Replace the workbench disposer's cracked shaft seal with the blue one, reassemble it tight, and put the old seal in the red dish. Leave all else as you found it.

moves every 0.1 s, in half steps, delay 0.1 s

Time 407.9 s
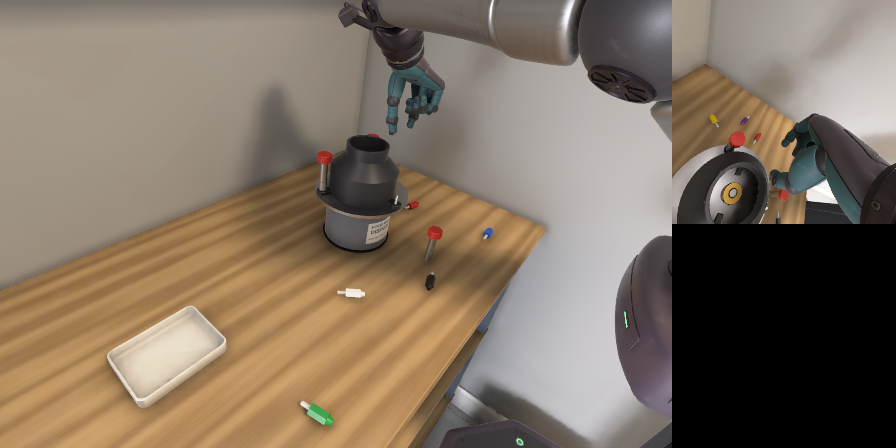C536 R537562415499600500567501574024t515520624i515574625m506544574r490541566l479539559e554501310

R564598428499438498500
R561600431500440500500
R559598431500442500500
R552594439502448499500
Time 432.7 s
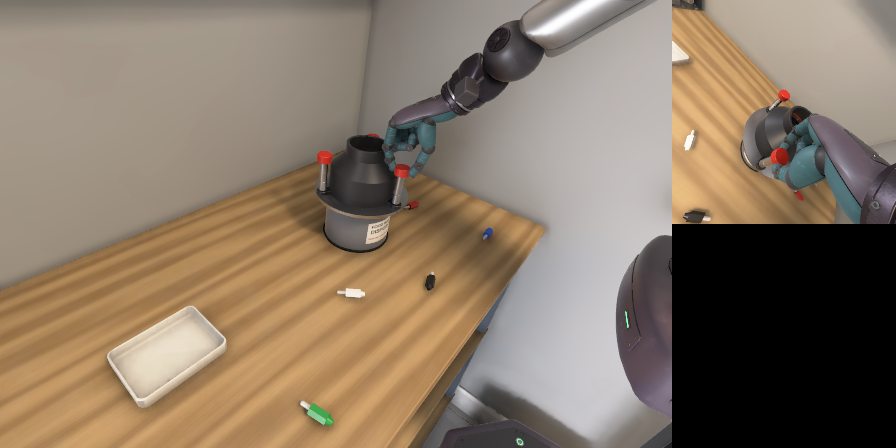C536 R535572397500600500416500554010t515529624i516565625m506544563r490542557l478541552e609461342

R502498499500544500500
R502498499500544500500e449512431
R502498499502544499500
R502498499502556499500e435526418
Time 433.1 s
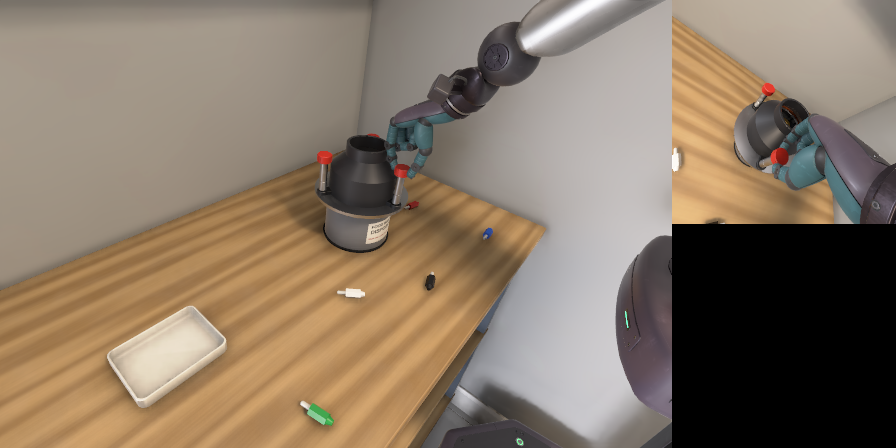C536 R535572397500600499435500576011t515529624i516565625m506545563r490542556l478542551e601462330

R500498500502572499500
R500498500500588500500
R500496500502604499500e392584387
R500496500502618499500
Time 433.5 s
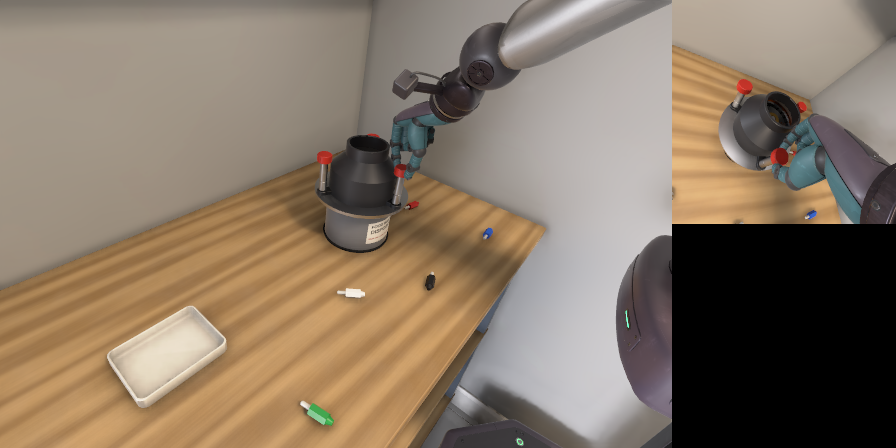C536 R535573397500600500470500595011t515529624i516565625m506545563r490542556l478542551e588468314

R500496500502628499500
R500498500500632500500
R502498501500632500500
R502498501498632501500
